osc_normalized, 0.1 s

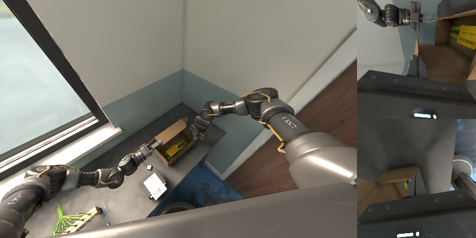R 551 -195 88, 6 13 -99, -82 -57 -12, 0. L 500 41 187, 56 -83 -1, 25 18 -95, 2. Base. Head -9 49. Camera 126 -11 817, 64 -10 -76, -15 -99 0

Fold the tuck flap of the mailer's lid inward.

[0.000, 0.000, 0.000, 0.000, 0.000, 0.000, 0.90, -0.002, -0.001, 0.047, -0.165, 0.237, 0.002, 1.00, 0.000, 0.000, 0.000, 0.000, 0.000]
